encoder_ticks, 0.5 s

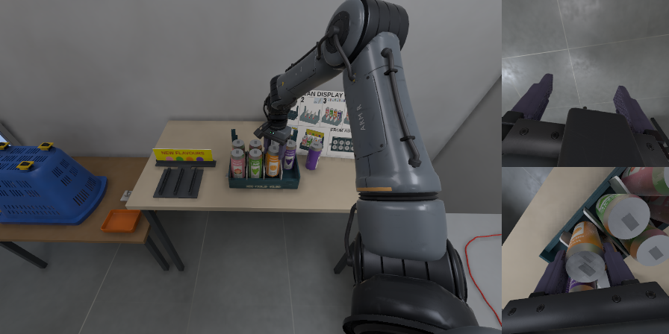R joints -24 135 -42 89 -15 40 -141, 318 -706 966, 0 0 -100, 96 -29 0, 52. L joints 28 -5 -9 68 0 -96 9, 584 153 746, 0 0 -100, 0 -100 0, 94. Torso joints 386. Base. Head -70 45. Camera 187 -76 1522, 24 -67 -71, -94 -34 0
1769,3580,1570,3065,1873,2508,443,52,2370,1995,1949,2818,2052,952,2155,94,386,0,0,2048,1248,2559

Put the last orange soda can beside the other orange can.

1744,3559,1585,3057,1877,2487,445,67,2370,1995,1950,2817,2052,953,2155,94,386,0,0,2048,1249,2559
